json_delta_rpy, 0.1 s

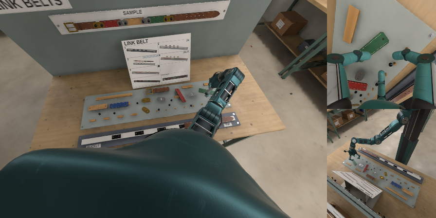R 639 -123 41, -1 2 -100, -89 -45 0, 56, tips 0 -36 141, 32 18 142, -32 18 142. Base. Head 19 62. Camera 91 21 713, 44 15 -89, 33 -95 0

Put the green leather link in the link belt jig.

{"arm": {"position": {"x": 5.7, "y": 1.3, "z": -3.5}, "rotation": {"roll": -0.1, "pitch": -0.2, "yaw": -5.6}}}
